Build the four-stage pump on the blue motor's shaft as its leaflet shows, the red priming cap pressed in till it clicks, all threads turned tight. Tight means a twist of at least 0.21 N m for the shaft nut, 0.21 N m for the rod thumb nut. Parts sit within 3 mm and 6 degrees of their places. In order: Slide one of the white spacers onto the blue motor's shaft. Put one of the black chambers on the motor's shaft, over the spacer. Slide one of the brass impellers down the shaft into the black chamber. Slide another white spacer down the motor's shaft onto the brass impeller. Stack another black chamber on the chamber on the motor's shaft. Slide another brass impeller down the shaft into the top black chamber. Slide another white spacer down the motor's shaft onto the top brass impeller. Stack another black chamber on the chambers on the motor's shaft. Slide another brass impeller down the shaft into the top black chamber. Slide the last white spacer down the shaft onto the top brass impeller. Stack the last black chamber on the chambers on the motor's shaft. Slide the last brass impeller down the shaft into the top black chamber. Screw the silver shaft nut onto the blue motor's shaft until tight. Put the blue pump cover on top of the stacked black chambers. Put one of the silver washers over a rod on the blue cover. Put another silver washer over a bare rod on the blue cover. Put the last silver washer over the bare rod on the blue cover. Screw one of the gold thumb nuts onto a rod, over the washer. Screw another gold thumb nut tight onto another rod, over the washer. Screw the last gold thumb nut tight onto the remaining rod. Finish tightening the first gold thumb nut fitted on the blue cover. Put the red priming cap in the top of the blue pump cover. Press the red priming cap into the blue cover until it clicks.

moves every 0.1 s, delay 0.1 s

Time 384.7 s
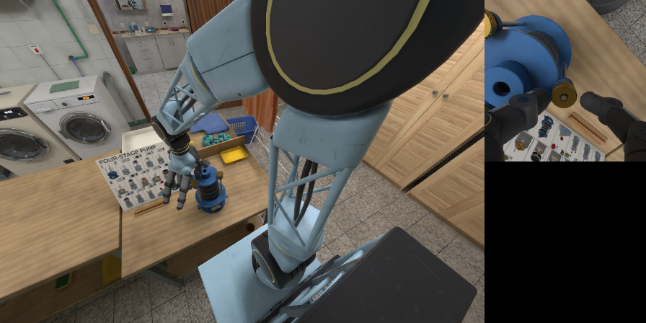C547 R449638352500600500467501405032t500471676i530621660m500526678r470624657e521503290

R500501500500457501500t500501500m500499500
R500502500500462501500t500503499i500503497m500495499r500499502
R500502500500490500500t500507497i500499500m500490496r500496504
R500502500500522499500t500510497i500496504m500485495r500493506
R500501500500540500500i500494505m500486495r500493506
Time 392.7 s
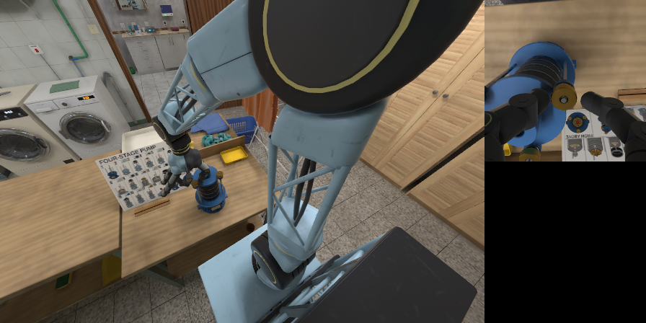C547 R449638352500600500409500459034t500470676i530618663m500528678r470617663e521503291

R500499499500457500500i500504496r500505496
R500499500500456500500r500504497
R500500500500456500500t500503501m500496500
R500501500499456500500t500504501m500495500
R500502500499457500500m500495500
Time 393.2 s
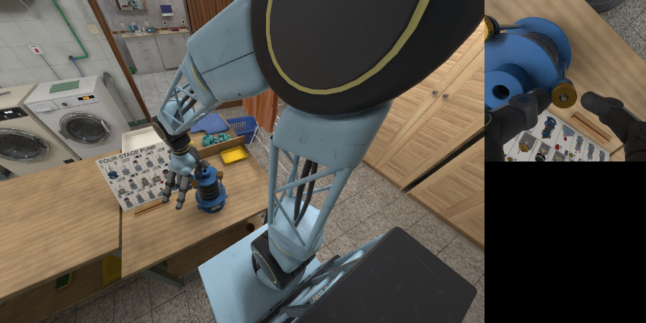C547 R449638352500600500464501407034t500470675i530620661m500527678r470625657e521503290

R500502500500456500500t500502500m500495500
R500502500500456501500t500503499m500496499r500499500
R500501500500475500500t500506498i500501499m500491497r500497503
R500501500500508500500t500510497i500497503m500487495r500493506
R500502500500533500500t500509497i500493505r500492506
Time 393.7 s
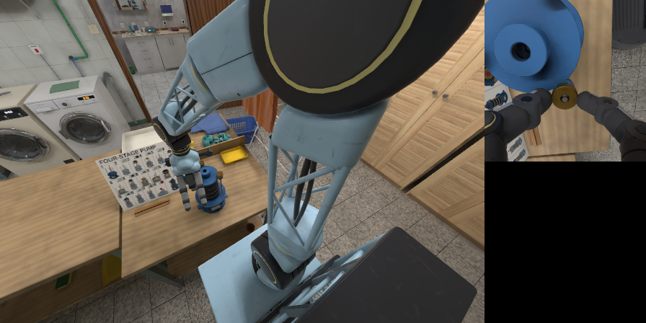C547 R449639352500600500530500405025t500474676i530619662m500522678r470620661e521503291

R500501500500543500500t500510497i500493505m500486495r500491507
R500501500500545500500i500493505r500492505
R500501500500545500500i500492505r500492505
R501501500500544500500i500492505
R500501500500544500500i500493504r500492505
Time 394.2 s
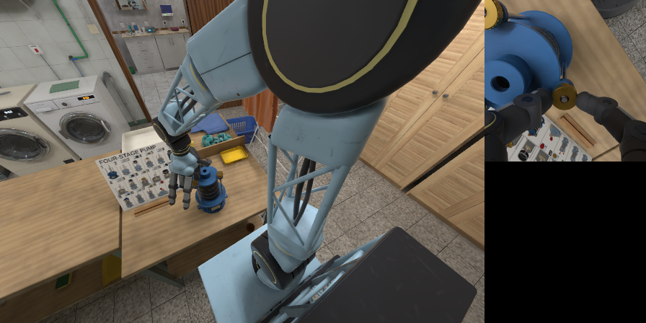C547 R449639352500600500465500406024t500474676i530610669m500521677r470609669e521503291

R500501499500544500500i500494504r500492504
R501501499500544500500
R501501499500544500500
R501501499500544500500i500499500r500495502
R501501499500544500500i500501499r500495502
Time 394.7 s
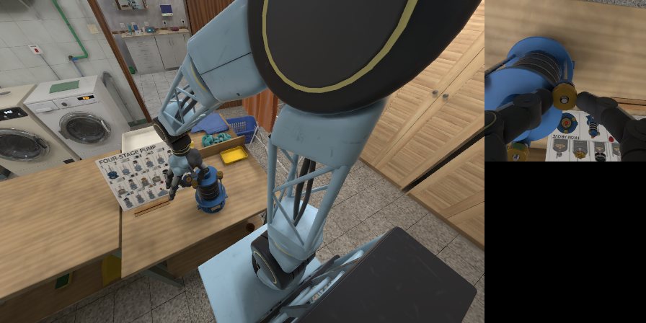C547 R449639352500600500410500457024t500474676i530601674m500521677r470599674e521503291

R501501499500544500500
R501501499500544500500i500498501
R501501499500544500500
R500501499500544500500
R500501499500544500500t500508498m500490497
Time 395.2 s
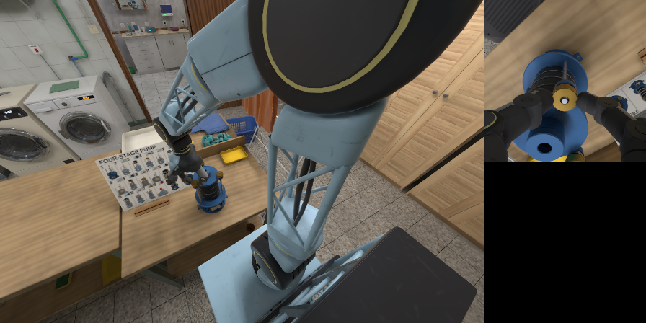C547 R449639352500600500405500532024t500475676i530600674m500522677r470595676e521503291

R500501499500544500500t500502499i500501500m500496499
R500501499500544500500t500499500i500501499m500501500
R500501499500534500500i500501499
R500500499500518500500t500499500
Rt500499500m500500499
